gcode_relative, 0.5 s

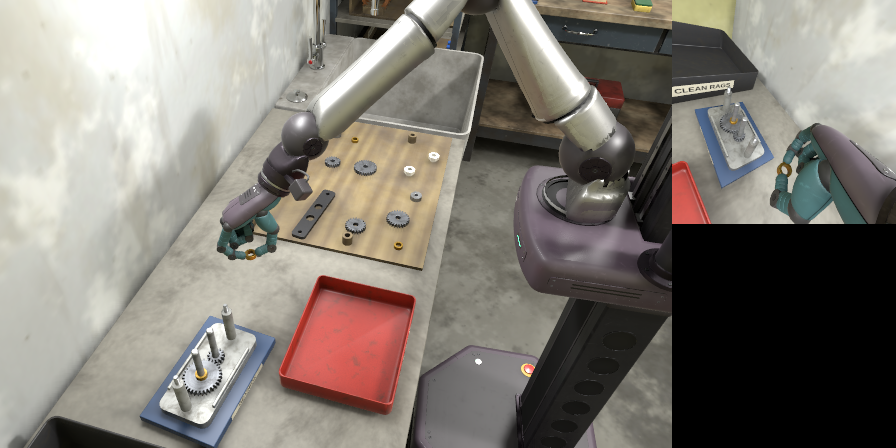R 618 217 1028, -8 16 -98, 91 42 -1, 7, tips 18 31 106, 18 61 108, 7 45 63, -10 43 56, -22 41 51. Base. Camera 357 810 1697, 13 -72 -68, -98 -20 1

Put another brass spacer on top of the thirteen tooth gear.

G91 G1 X31.1 Y85.3 Z-11.1 A-0.1 B-0.1 C0.6 S0.0
